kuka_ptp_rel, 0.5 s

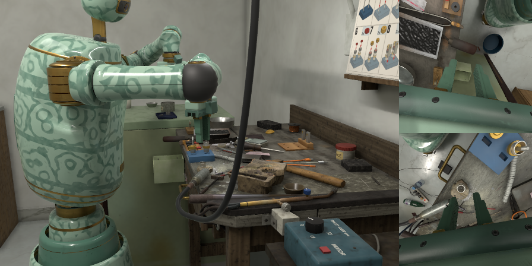R joints 104 17 -88 112 -127 113 -89, 417 -17 100, 2 0 -100, 54 84 1, 28. L joints 120 88 -76 144 -116 136 -73, 300 331 198, -1 0 -100, -99 -14 1, 32. Torso joints 218. Base. Camera 430 -1193 376, -2 98 -22, 100 1 -2

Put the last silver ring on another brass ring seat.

R: PTP_REL {A1 -3.60, A2 1.74, A3 -2.43, A4 1.24, A5 -3.25, A6 -2.67, A7 -0.15}
L: PTP_REL {A1 -0.16, A2 -0.03, A3 -0.13, A4 0.15, A5 0.03, A6 -0.29, A7 0.31}
SET_torso({t1 1.3})
